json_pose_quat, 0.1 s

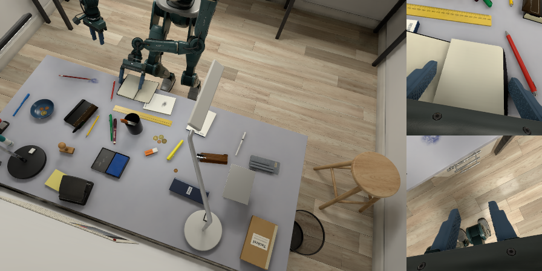R 401 -275 128, 18 -6 -98, -26 -97 1, 42. L 535 -54 22, 80 2 -60, -3 -100 -8, 106. Base. Camera 1183 510 1111, -41 -9 -91, -32 95 5
{"right": {"position": [0.401, -0.275, 0.128], "rotation": [0.015, 0.987, -0.131, 0.096], "gripper": 0.042}, "left": {"position": [0.535, -0.054, 0.022], "rotation": [0.028, -0.895, 0.030, -0.445], "gripper": 0.106}, "base": [0.000, 0.000, 0.000]}

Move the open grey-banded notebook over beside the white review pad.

{"right": {"position": [0.401, -0.275, 0.129]}, "left": {"position": [0.532, -0.048, 0.046], "rotation": [0.020, -0.894, 0.011, -0.447], "gripper": 0.066}}
